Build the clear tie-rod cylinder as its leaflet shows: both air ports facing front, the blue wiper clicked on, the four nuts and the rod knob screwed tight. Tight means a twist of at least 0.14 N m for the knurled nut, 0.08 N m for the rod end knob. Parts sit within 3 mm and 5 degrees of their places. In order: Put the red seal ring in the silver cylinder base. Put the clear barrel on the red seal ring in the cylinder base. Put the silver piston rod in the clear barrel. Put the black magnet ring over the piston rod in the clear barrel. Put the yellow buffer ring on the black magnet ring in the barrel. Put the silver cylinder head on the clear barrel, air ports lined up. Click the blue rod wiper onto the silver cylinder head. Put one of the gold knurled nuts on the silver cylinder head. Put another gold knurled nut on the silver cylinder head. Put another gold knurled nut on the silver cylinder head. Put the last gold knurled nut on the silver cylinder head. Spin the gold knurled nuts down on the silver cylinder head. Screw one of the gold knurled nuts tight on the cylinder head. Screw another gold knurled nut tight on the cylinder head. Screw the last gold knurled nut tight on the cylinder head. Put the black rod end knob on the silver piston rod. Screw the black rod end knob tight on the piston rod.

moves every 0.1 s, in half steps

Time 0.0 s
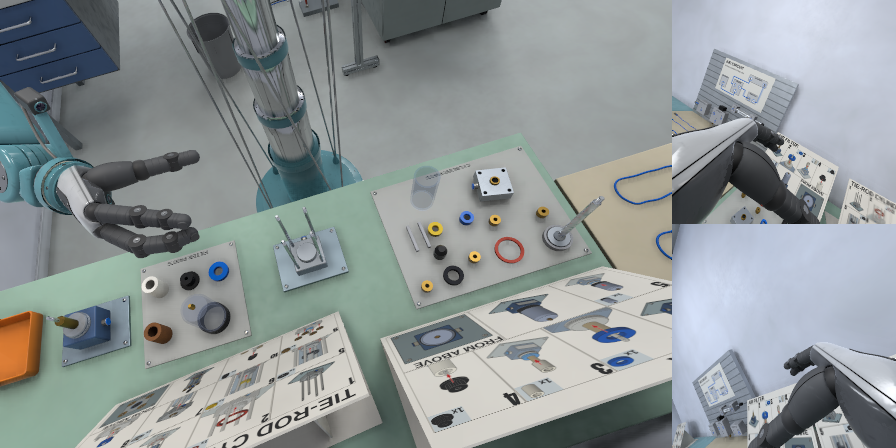C563 R451577302597513521524469408096t515488623i521606624m504606625e358557367 L531564393457534416414514549096t515512623i521394624m504394625e503558512

hold
B501501496
B503502487
B505504474
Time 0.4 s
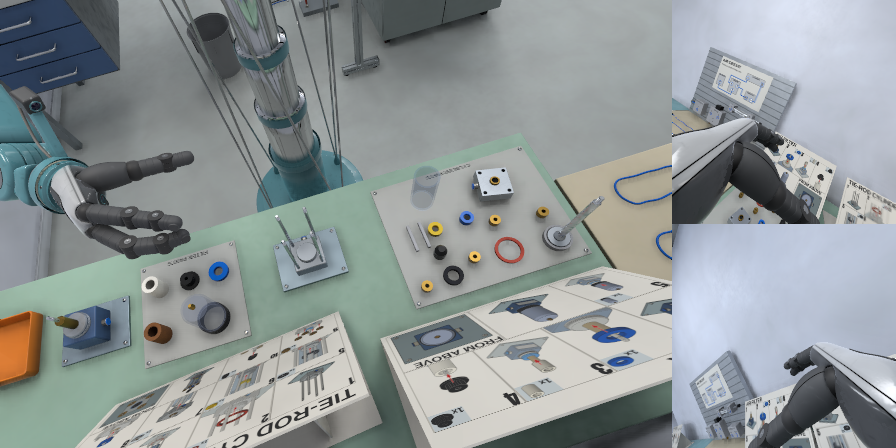C563 R448577302597513518521469408096t515488623i521606624m504606625e357557368 L530564391455534417415514551096t515512623i521394624m504394625e505558511

B508507461
B511509449
B513510440
B515511433
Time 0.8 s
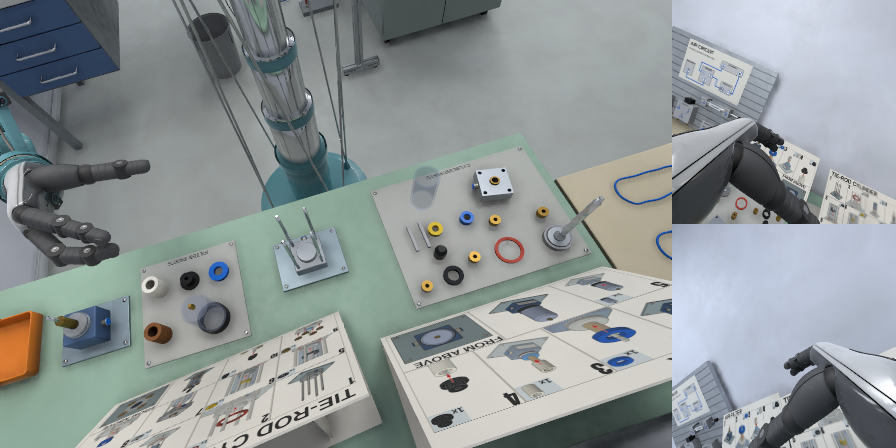C563 R431577299599513502506469405096t515488623i521606624m504606625e353557379 L527564374442534426425514565096t515512623i521394624m504394625e520558498

B516512429
B516512426
B516512426
B516511428
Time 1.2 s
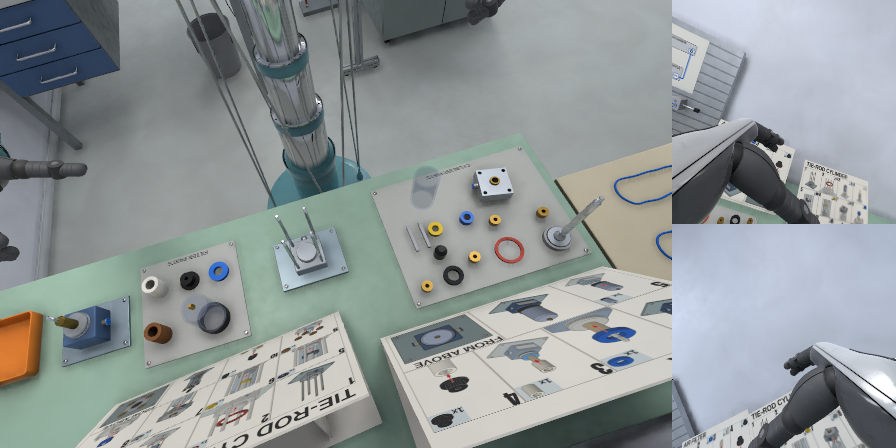C563 R408577301597513480485469406096t515488623i521606624m504606625e349557395 L518564352427534440441514580096t515512623i521394624m504394625e538558475

B515510433
B513510440
B511509449
B509507460
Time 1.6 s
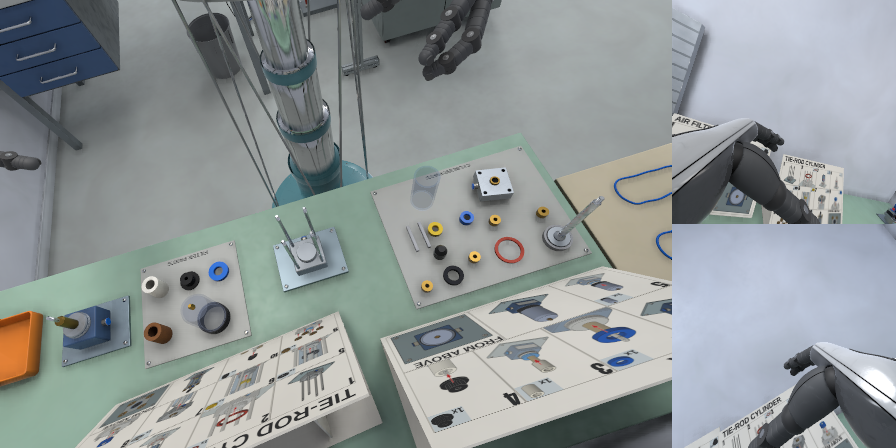C563 R390577305592513463469469410096t515488623i521606624m504606625e349557410 L507564336418534454456514589096t515512623i521394624m504394625e550558453

B506504472
B503502485
hold
hold
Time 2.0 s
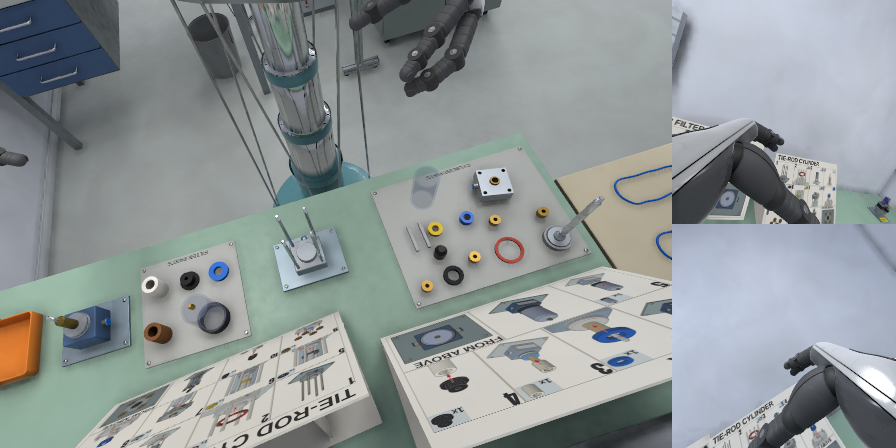C563 R386577307591513460465469412096t515488623i521606624m504606625e349557414 L504564333416534457460514590096t515512623i521394624m504394625e552558446

hold
hold
hold
hold
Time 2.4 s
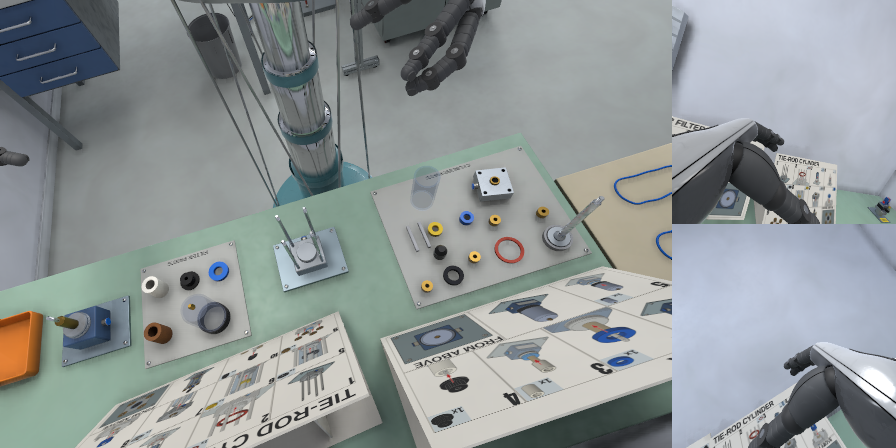C563 R386577307591513460465469412096t515488623i521606624m504606625e349557414 L505564333416534457459514590096t515512623i521394624m504394625e552558446

hold
hold
R500504500 L500504500
R500514500e494508496 L500514500e504512498
R500530500e489520496 L500530500e506528499
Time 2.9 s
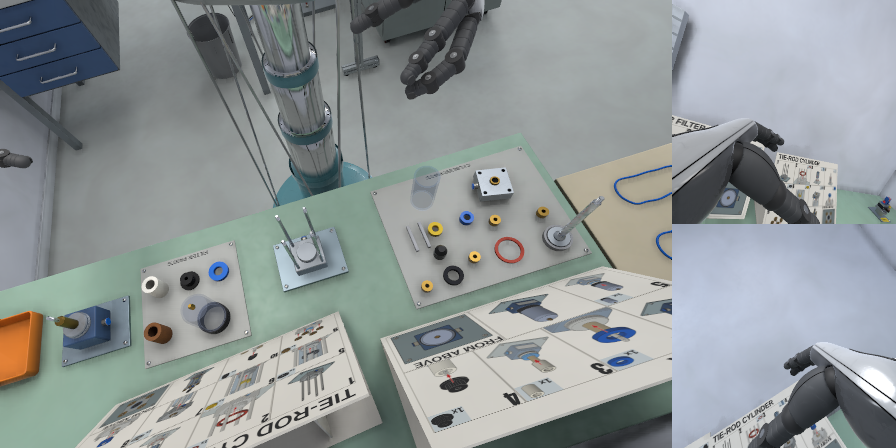C563 R386579307591513460465469412096t515488623i521606624m504606625e349558413 L505567333416534457459514590096t515512623i521394624m504394625e552559446

R500546500e488532495 L500544500e506540499
R500554500e494538492 L500554500e508540498
R500554500e496540493 L500554500e508540498
R500548500e496540496 L500548500e505540497
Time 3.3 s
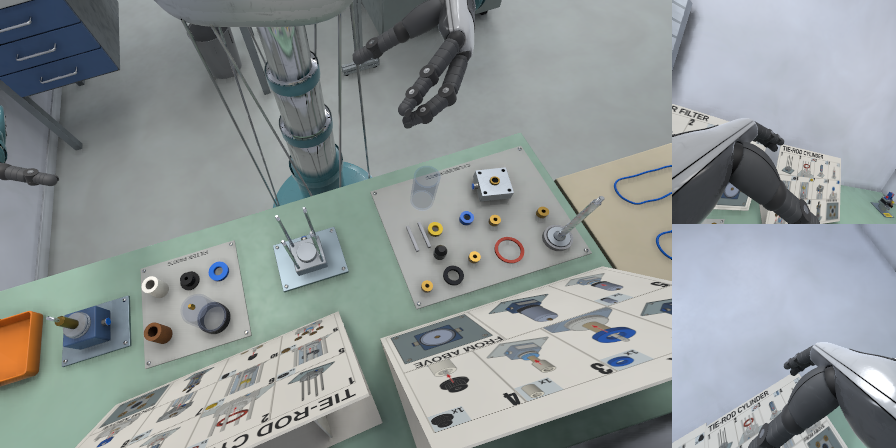C563 R386590307591513460465469412096t515488623i521606624m504606625e347565412 L505577333416534457459514590096t515512623i521394624m504394625e554567445

R500542500e495538498 L500542500e502542499
R500542500e495538498 L500542500e502540499
R500542500e495538498 L500542500e502540499
R500542500e494538496 L500542500e502540499
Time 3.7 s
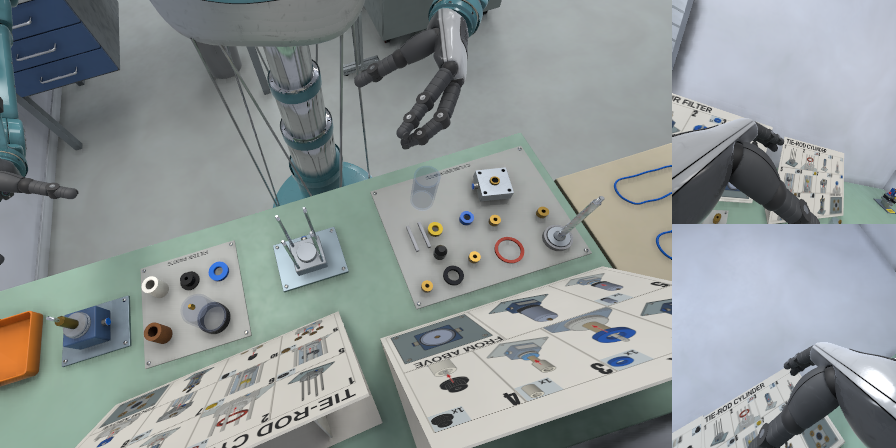C563 R386599307591513460465469412096t515488623i521606624m504606625e346573412 L505586333416534457459514590096t515512623i521394624m504394625e555575445

R500540500e492536497 L500538500e502540499
R499530498e487532500 L500530500e500540500
R500514500e488516499 L500516500e500526500
L500504500
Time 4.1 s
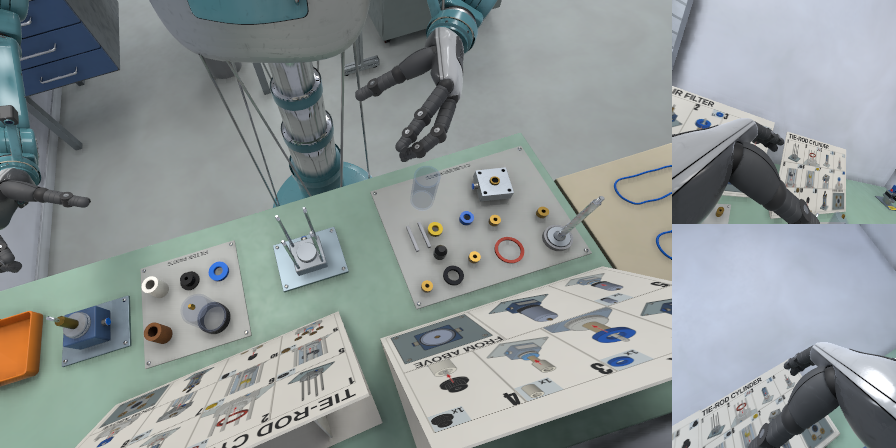C563 R386604306591513460465469412096t515488623i521606624m504606625e344579411 L505591333416534457459514590096t515512623i521394624m504394625e555583445

hold
hold
hold
hold
hold
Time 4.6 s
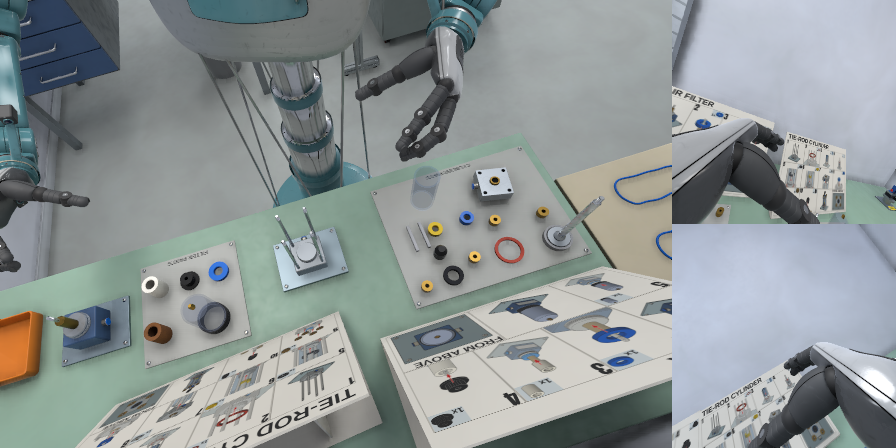C563 R386604307591513460465469412096t515488623i521606624m504606625e344579411 L505591333416534457459514590096t515512623i521394624m504394625e555583445

R501502497498500501500
R504504494497502504500
R507506487496504509500
R512510483493508513500e511508490
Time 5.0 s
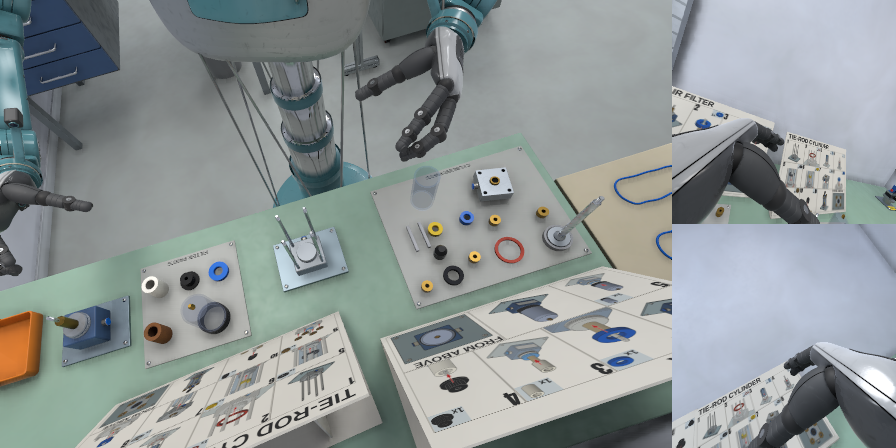C563 R387605305589516458465465413096t515488623i521606624m504606625e345580411 L505591333416534457459514590096t515512623i521394624m504394625e555583445

R515512477488510517500e514510484
R521516471488510521500e520512481
R526518467488510526500e525516479
R530522465487512529500e529516477
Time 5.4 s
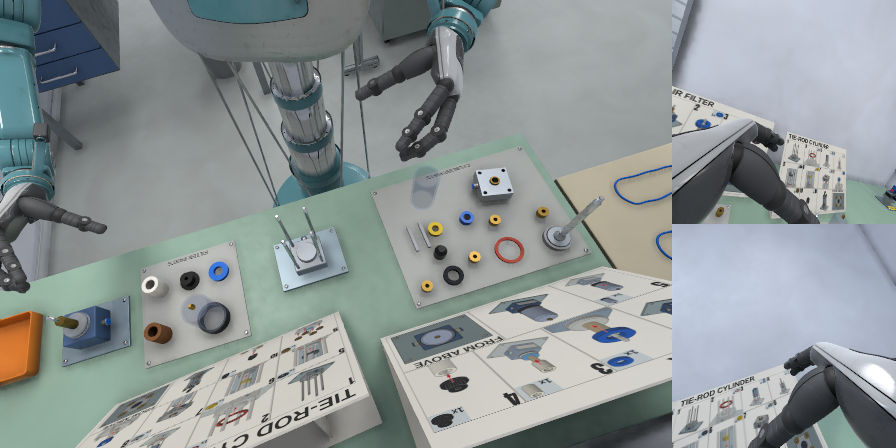C563 R392609298582526450466452419096t515488623i521606624m504606625e349583407 L505591333416534457459514590096t515512623i521394624m504394625e555583445

R535522462486512534500e531516473
R539524458486512538500e534516470
R546526457487512540500e539516467
R552526456487512542500e543516465
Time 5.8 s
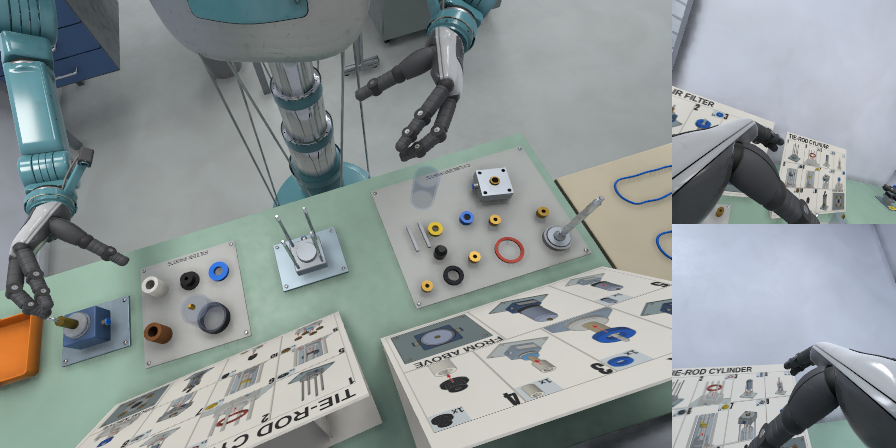C563 R400614289569540440474436428096t515488623i521606624m504606625e356586400 L505591333416534457459514590096t515512623i521394624m504394625e555583445

R559526457489510546500e547514465
R564526459489506550500e548512462
R568522462490502552500e550508462
R571520462490500552500e551506463
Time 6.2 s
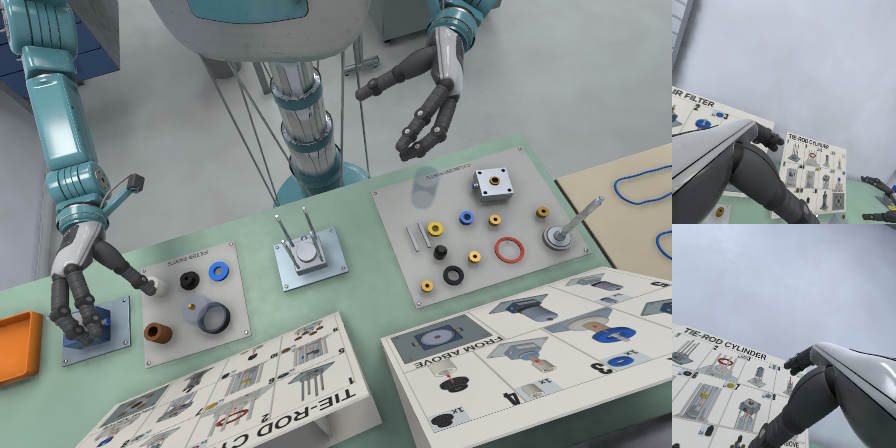C563 R413620281549556434497425434096t515488623i521606624m504606625e366588393 L505591333416534457459514590096t515512623i521394624m504394625e555583445

R572518466493498553500e553502462
R567518469499496552500e545498464
R546520475513494545500e529490468
R521524489531488531500e510486475
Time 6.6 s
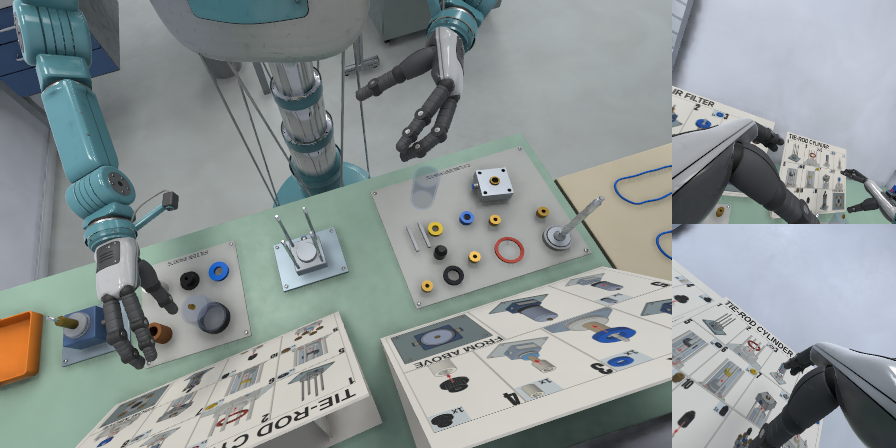C563 R424625275531572438524431431096t515488623i521606624m504606625e375588385 L505591333416534457459514590096t515512623i521394624m504394625e555583445

R514516506538480521500e496482479
R520506521536472513500e493482481
R532496533531464509500e491484482
R538484541527460504500e492484484
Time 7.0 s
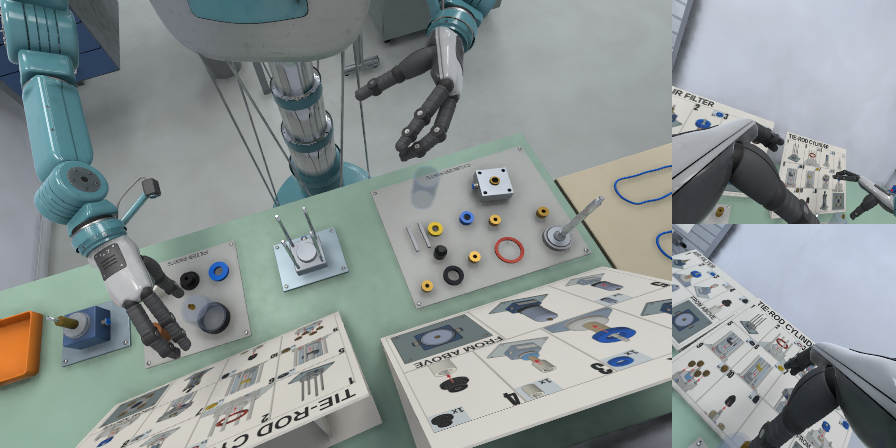C563 R429626281533587465545452425096t515488623i521606624m504606625e375584381 L505591333416534457459514590096t515512623i521394624m504394625e555583445

R538476544521458501500e493484486
R535468543513458498500
R531468540507462496500
R527468536504468496500
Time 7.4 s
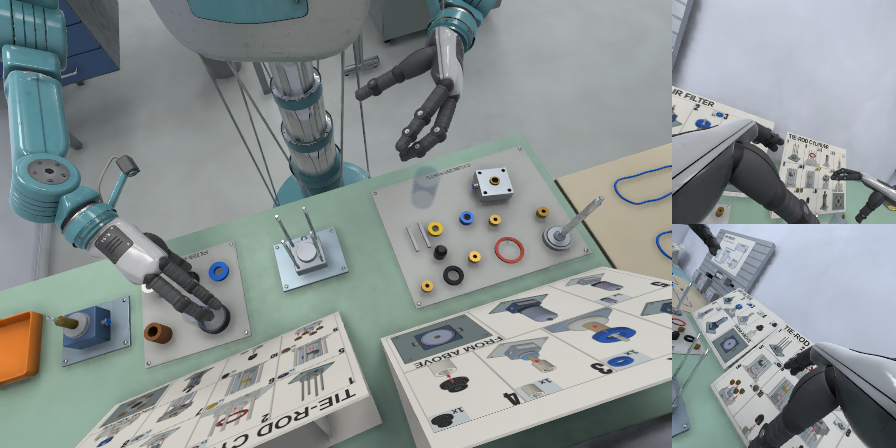C563 R437620290542589482565457437096t515488623i521606624m504606625e373581378 L505591333416534457459514590096t515512623i521394624m504394625e555583445

R521472530504472494500
R513478522502480495500
R509486513501488497500
hold
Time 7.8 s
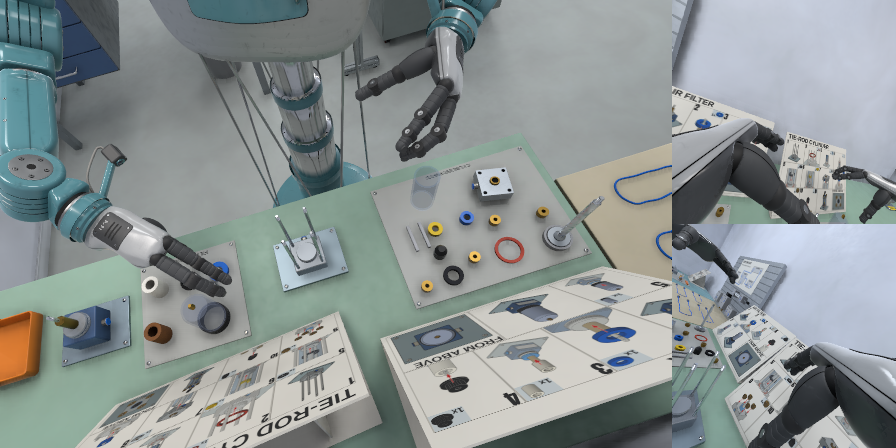C563 R439616295546588489571456445096t515488623i521606624m504606625e373580377 L505591333416534457459514590096t515512623i521394624m504394625e555583445

hold
R500500500
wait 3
Li499500500m500513500
Li496500500m500539491
Li495500500m501556468
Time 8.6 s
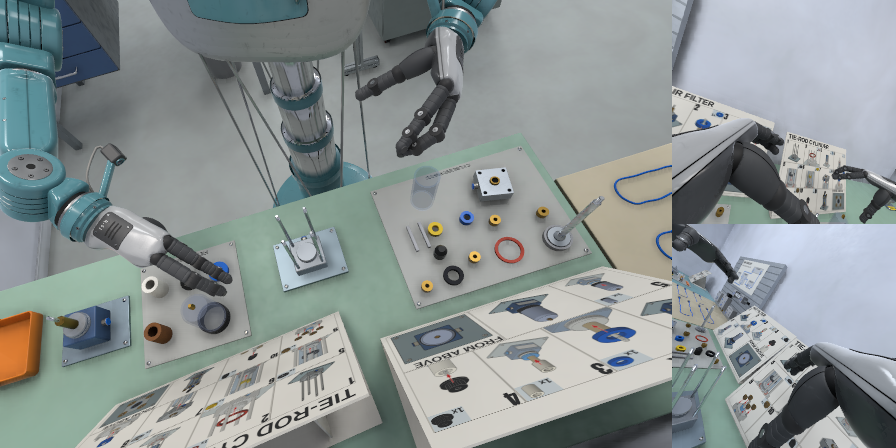C563 R440616295546588489571456445096t515488623i521606624m504606625e373580377 L505591333416534457459514590095t515512623i520394624m504410624e555583445

Li495500500m502547454
Lm502524460
hold
Lm500501492
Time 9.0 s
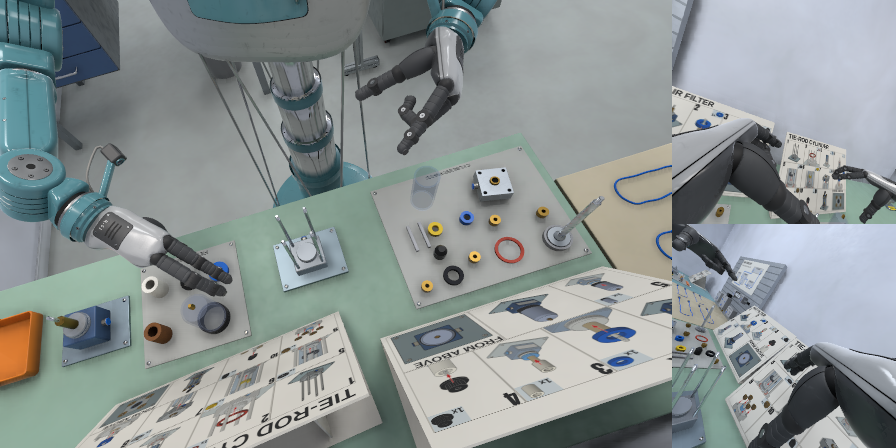C563 R440616295546588489571456445096t515488623i521606624m504606625e373580377 L505591333416534457459514590071t515512623i515395624m506456577e555583445

hold
Lm500500499
hold
L500502500
L495508498504504496500
L491520496511510490500
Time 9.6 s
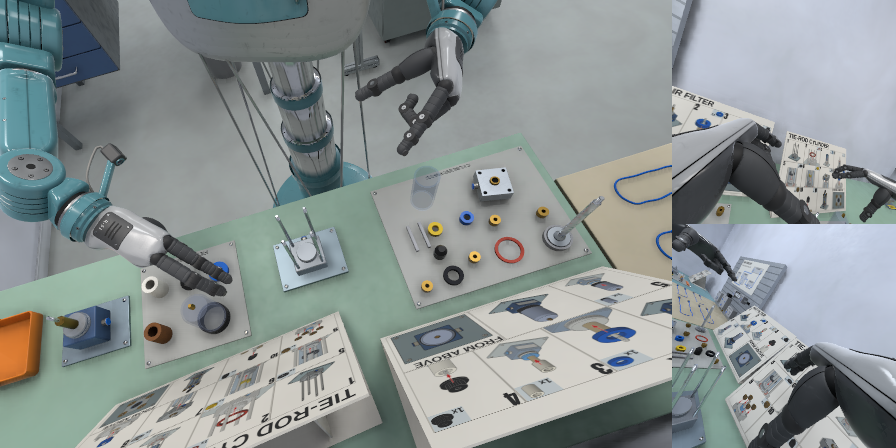C563 R440616295546588489571456445096t515488623i521606624m504606625e373580377 L504592333416535458460513591072t515512623i515395624m506457574e555583445

L489532492517514485500e524506463
L492546488524516477500e533504450
L502556486530516470500e536504437
L518562482534514461500e540500428
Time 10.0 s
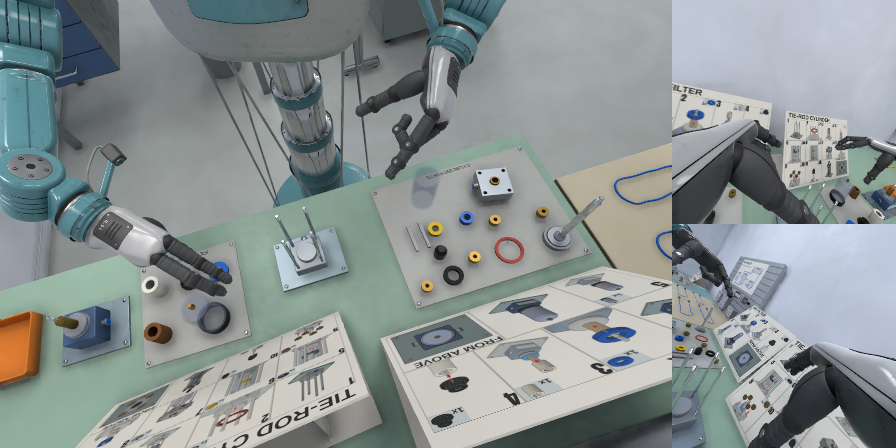C563 R440616295546588489571456445096t515488623i521606624m504606625e373580377 L503602332419553475472503596072t515512623i515395624m506457574e561584435

L540562478538508452500e545494420
L566554471538498447500e545486415
L593542467537488444500e543478416
L614524465533478441500e541472417
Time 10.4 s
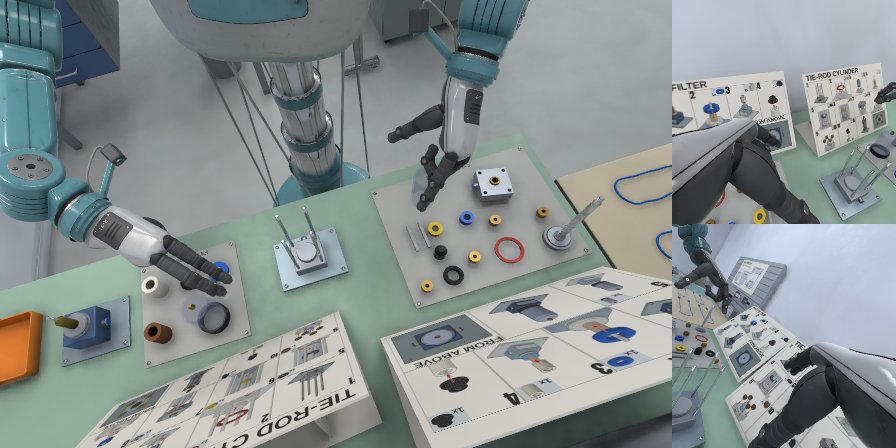C563 R440616295546588489571456445096t515488623i521606624m504606625e373580377 L517614327444582493470487594072t515512623i515395624m506457574e570582418

L627500468528470439500e539466422
L631482471521464443500e535462431
L623466477515462450500e529462441
L608458484510462457500e522464451
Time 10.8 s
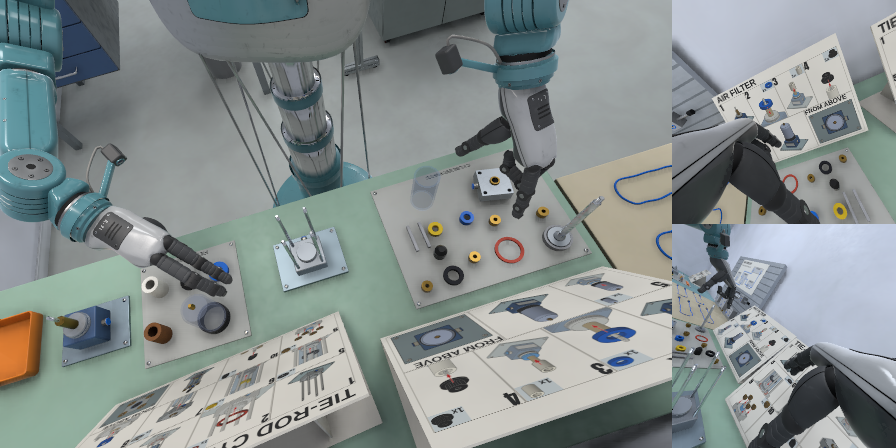C563 R440616295546588489571456445096t515488623i521606624m504606625e373580377 L545612321481598499443489582072t515512623i515395624m506457574e577574404

L587458490505468466500e517468462
L562466494503476474500e512476474
L537478497502486486500
L513490500501494493500
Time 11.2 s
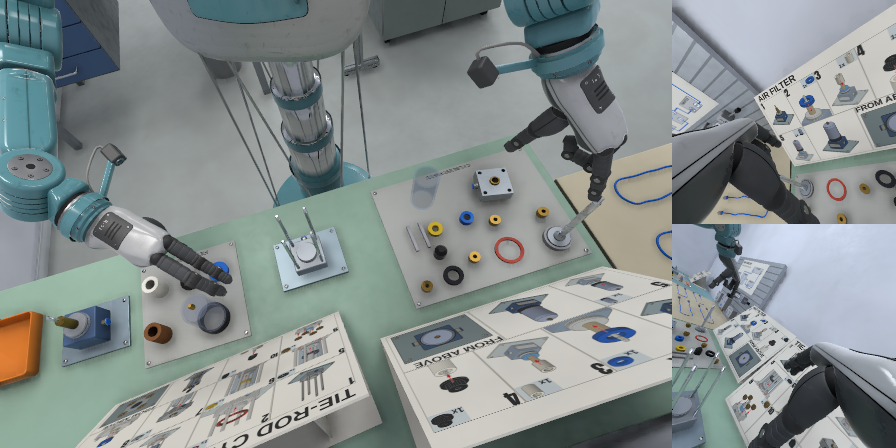C563 R440616295546588489571456445096t515488623i521606624m504606625e373580377 L559605320499600500428499570072t515512623i515395624m506457574e580569399

hold
L498500501500500500500
L500502500
hold
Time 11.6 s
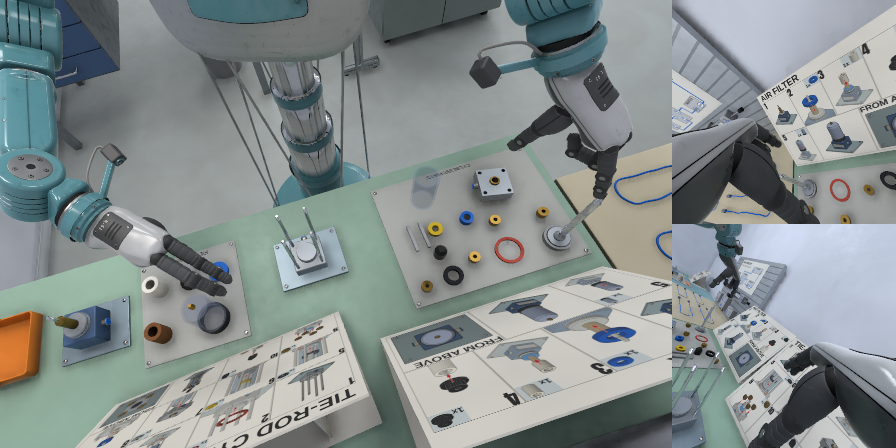C563 R440616295546588489571456445096t515488623i521606624m504606625e373580377 L560605320500600500427500569072t515512623i515395624m506457574e580569398

hold
hold
L498518501t500495502i500510502
L499540503t500490502i500516501
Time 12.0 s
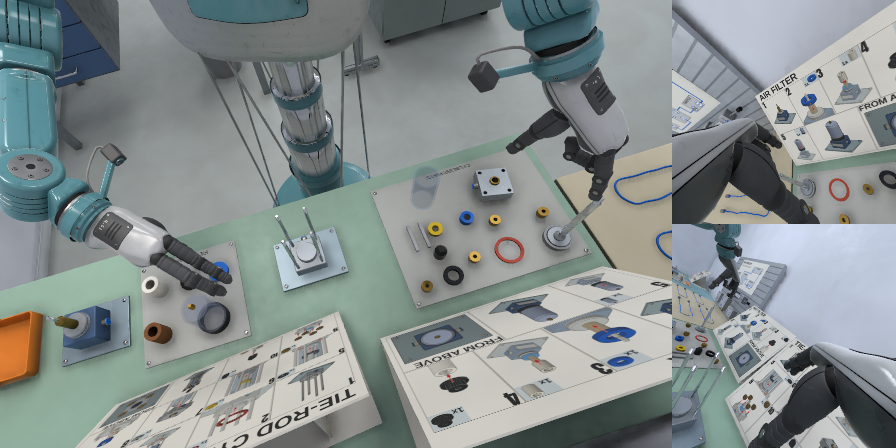C563 R440616295546588489571456445096t515488623i521606624m504606625e373580377 L559607320500600500428500569066t515510624i515400625m506457574e580570399

L501568502t500489501i500516497
L502588499t500489500i500512491
L500606500t500491496i501511484
L498612501t500490490i501510486e474534515
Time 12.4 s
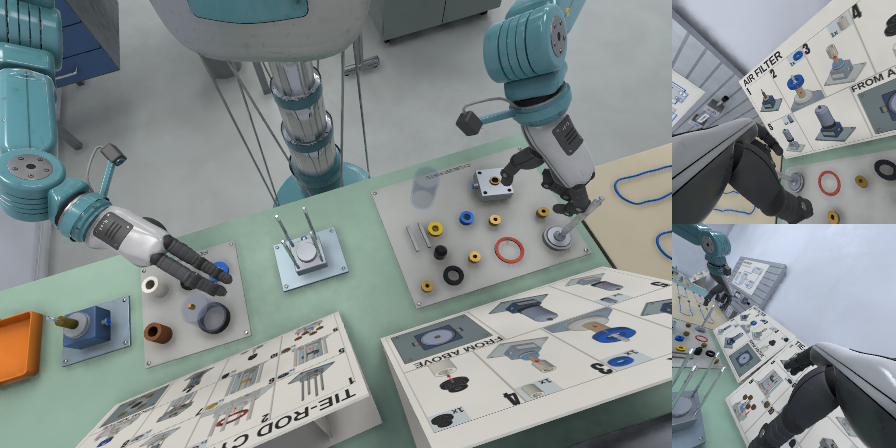C563 R440616295546588489571456445096t515488623i521606624m504606625e373580377 L560626320500600501427499569042t516495623i516420613m506457574e576576402

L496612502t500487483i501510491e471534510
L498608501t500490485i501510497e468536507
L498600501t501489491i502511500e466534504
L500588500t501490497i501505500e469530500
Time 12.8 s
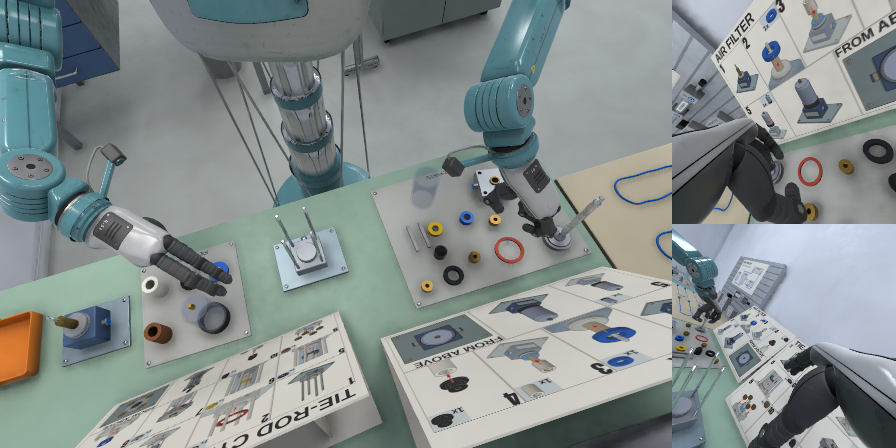C563 R440616295546588489571456445096t515488623i521606624m504606625e373580377 L559648320500600501428500569022t516481607i517433608m506457574e569583404

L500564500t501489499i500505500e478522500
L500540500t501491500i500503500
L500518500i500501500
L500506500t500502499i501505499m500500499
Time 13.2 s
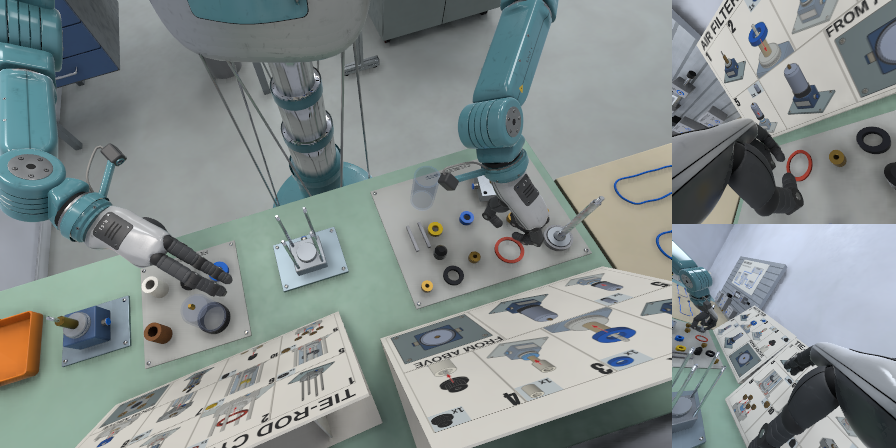C563 R440616295546588489571456445096t515488623i521606624m504606625e373580377 L559656320500600500428500569010t517471607i518435608m506457574e566586403

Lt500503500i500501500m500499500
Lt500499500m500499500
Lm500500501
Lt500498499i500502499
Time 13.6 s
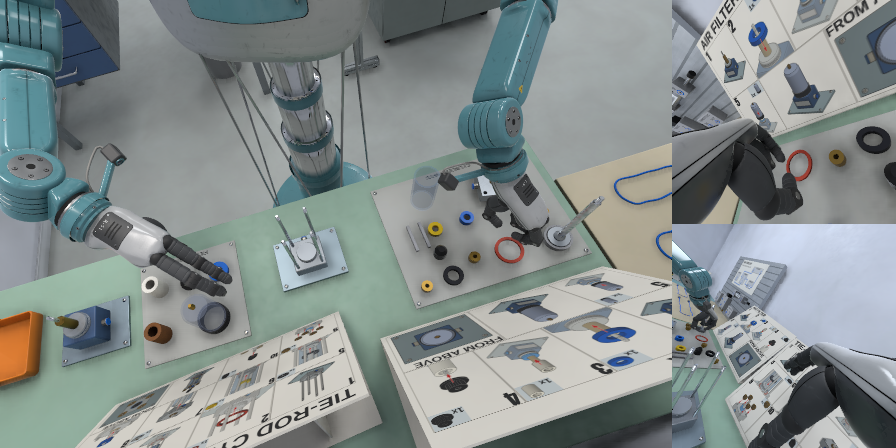C563 R440616295546588489571456445096t515488623i521606624m504606625e373580377 L559656320500600500428500569010t517471607i518436608m506456574e566586403

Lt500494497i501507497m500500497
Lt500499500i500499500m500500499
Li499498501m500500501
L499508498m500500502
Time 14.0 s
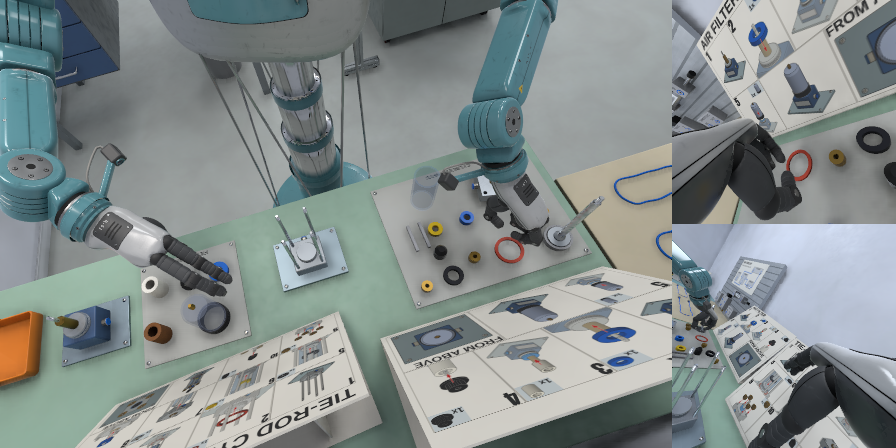C563 R440616295546588489571456445096t515488623i521606624m504606625e373580377 L559656320500600500428500569008t517469606i518437608m506456574e566586403

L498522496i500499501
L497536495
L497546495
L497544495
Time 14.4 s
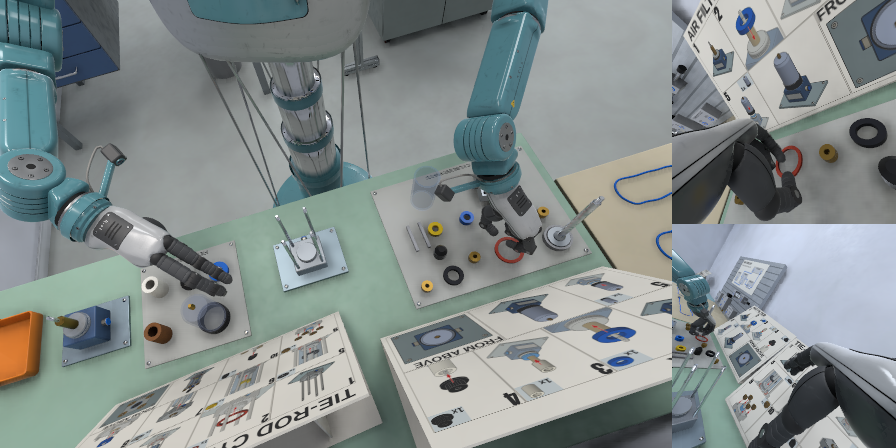C563 R440616295546588489571456445096t515488623i521606624m504606625e373580377 L559664319500600500428500569008t517470607i518437608m506456574e562589402

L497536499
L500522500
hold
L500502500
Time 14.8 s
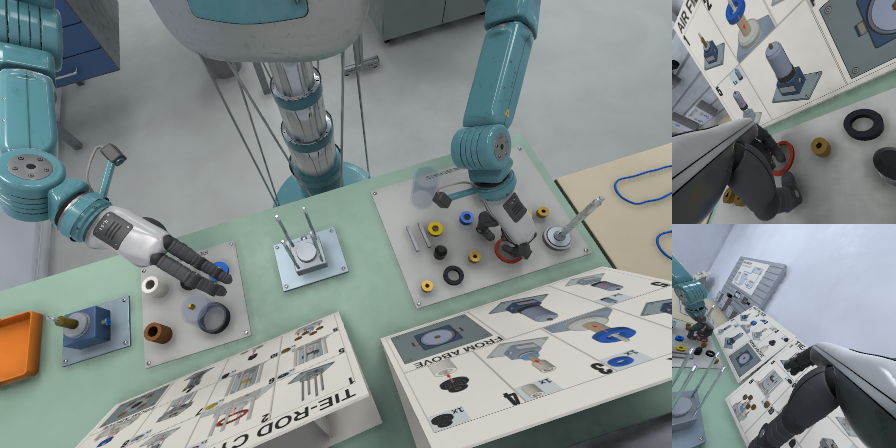C563 R440616295546588489571456445096t515488623i521606624m504606625e373580377 L559668319500600500428500569008t517470607i518437608m506456574e560590401

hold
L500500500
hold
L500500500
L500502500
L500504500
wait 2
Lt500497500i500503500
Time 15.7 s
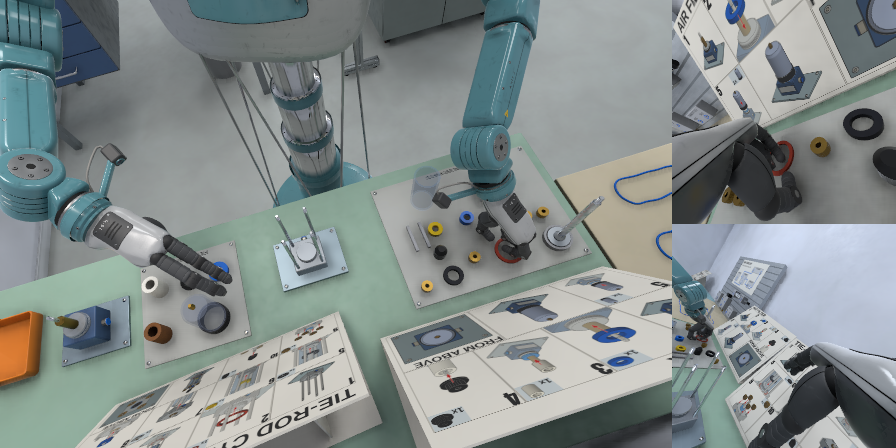C563 R440616295546588489571456445096t515488623i521606624m504606625e373580377 L559668319500600500428500569008t517470607i518437608m506456574e559591401

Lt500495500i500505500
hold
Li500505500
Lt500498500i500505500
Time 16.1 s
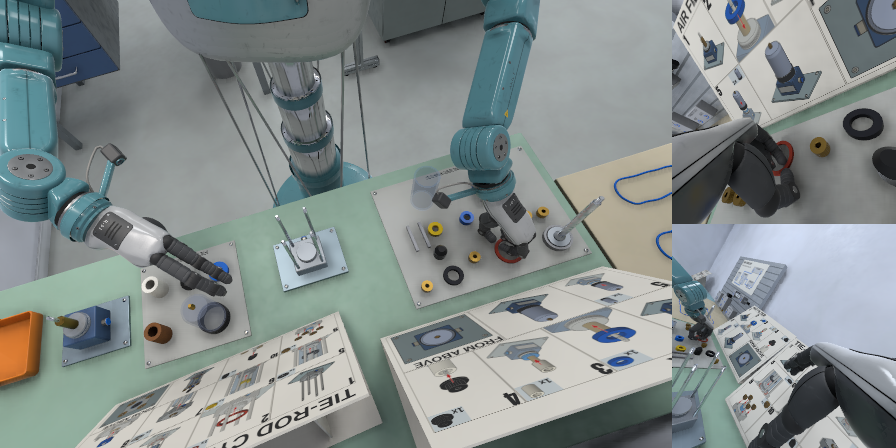C563 R440616295546588489571456445096t515488623i521606624m504606625e373580377 L559668319500600500428500569001t517465607i518442608m506456574e559591401

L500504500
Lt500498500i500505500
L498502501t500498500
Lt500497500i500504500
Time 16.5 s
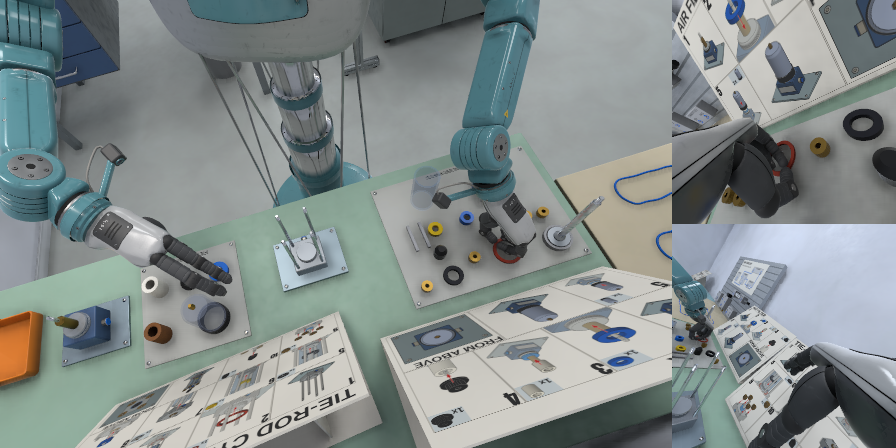C563 R440616295546588489571456445096t515488623i521606624m504606625e373580377 L559668319500600500428500569000t517463607i519447608m506456574e559591401

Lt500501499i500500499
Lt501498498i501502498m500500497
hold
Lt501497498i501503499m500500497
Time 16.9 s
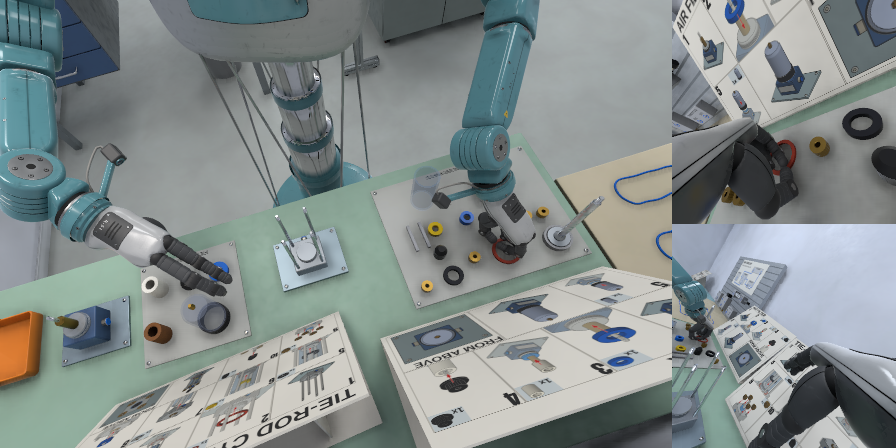C563 R440616295546588489571456445096t515488623i521606624m504606625e373580377 L559668319500600500428500569000t518463606i520447607m506456572e559591401

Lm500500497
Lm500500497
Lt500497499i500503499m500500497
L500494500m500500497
